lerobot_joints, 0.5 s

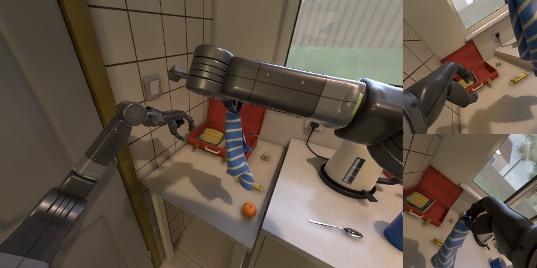R joints 113 2 -84 83 47 -105 88, 546 37 1248, 40 -14 -90, 86 -29 43, 0, tips 17 44 122, 24 56 125, 5 52 123, -10 43 56, -22 42 51. L joints 56 39 -25 91 68 -66 1, 605 211 1106, 27 -35 -90, -82 41 -40, 36, tips 15 -21 124, 23 -72 125, 7 -73 125, -10 -40 65, -22 -39 58. Torso joints 324. Base. Head 14 30. Camera 91 24 1438, 83 21 -52, 24 -97 0
{"right_j1.pos": 112.7, "right_j2.pos": 2.3, "right_j3.pos": -83.9, "right_j4.pos": 83.3, "right_j5.pos": 47.2, "right_j6.pos": -105.1, "right_j7.pos": 87.8, "right_grip.pos": 0, "right_thumb_x.pos": 16.7, "right_thumb_y.pos": 44.4, "right_thumb_z.pos": 122.1, "right_index_x.pos": 23.8, "right_index_y.pos": 56.4, "right_index_z.pos": 124.9, "right_middle_x.pos": 5.3, "right_middle_y.pos": 52.2, "right_middle_z.pos": 122.9, "right_ring_x.pos": -10.0, "right_ring_y.pos": 43.3, "right_ring_z.pos": 55.9, "right_little_x.pos": -21.8, "right_little_y.pos": 41.8, "right_little_z.pos": 50.6, "left_j1.pos": 55.7, "left_j2.pos": 38.5, "left_j3.pos": -24.6, "left_j4.pos": 90.6, "left_j5.pos": 67.9, "left_j6.pos": -66.0, "left_j7.pos": 0.6, "left_grip.pos": 37, "left_thumb_x.pos": 15.0, "left_thumb_y.pos": -21.4, "left_thumb_z.pos": 124.4, "left_index_x.pos": 23.2, "left_index_y.pos": -72.4, "left_index_z.pos": 125.0, "left_middle_x.pos": 6.5, "left_middle_y.pos": -72.5, "left_middle_z.pos": 125.1, "left_ring_x.pos": -9.8, "left_ring_y.pos": -40.0, "left_ring_z.pos": 65.4, "left_little_x.pos": -21.5, "left_little_y.pos": -39.1, "left_little_z.pos": 57.9, "t1.pos": 323.6, "forward.pos": 0.0, "left.pos": 0.0, "turn_left.pos": 0.0, "pan.pos": 13.9, "tilt.pos": 30.3}

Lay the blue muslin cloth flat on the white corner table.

{"right_j1.pos": 112.8, "right_j2.pos": 2.3, "right_j3.pos": -83.9, "right_j4.pos": 83.3, "right_j5.pos": 47.2, "right_j6.pos": -105.1, "right_j7.pos": 87.8, "right_grip.pos": 0, "right_thumb_x.pos": 16.4, "right_thumb_y.pos": 53.6, "right_thumb_z.pos": 118.3, "right_index_x.pos": 22.4, "right_index_y.pos": 50.3, "right_index_z.pos": 122.4, "right_middle_x.pos": 5.6, "right_middle_y.pos": 49.1, "right_middle_z.pos": 121.2, "right_ring_x.pos": -10.2, "right_ring_y.pos": 43.5, "right_ring_z.pos": 55.6, "right_little_x.pos": -21.1, "right_little_y.pos": 41.0, "right_little_z.pos": 51.2, "left_j1.pos": 52.4, "left_j2.pos": 38.1, "left_j3.pos": -22.3, "left_j4.pos": 90.3, "left_j5.pos": 71.7, "left_j6.pos": -68.7, "left_j7.pos": 11.1, "left_grip.pos": 38, "left_thumb_x.pos": 14.8, "left_thumb_y.pos": -20.5, "left_thumb_z.pos": 124.9, "left_index_x.pos": 23.1, "left_index_y.pos": -72.7, "left_index_z.pos": 124.9, "left_middle_x.pos": 6.6, "left_middle_y.pos": -73.2, "left_middle_z.pos": 125.2, "left_ring_x.pos": -9.8, "left_ring_y.pos": -40.0, "left_ring_z.pos": 65.3, "left_little_x.pos": -21.5, "left_little_y.pos": -39.0, "left_little_z.pos": 59.3, "t1.pos": 323.6, "forward.pos": 0.0, "left.pos": 0.0, "turn_left.pos": 0.0, "pan.pos": 13.9, "tilt.pos": 30.3}
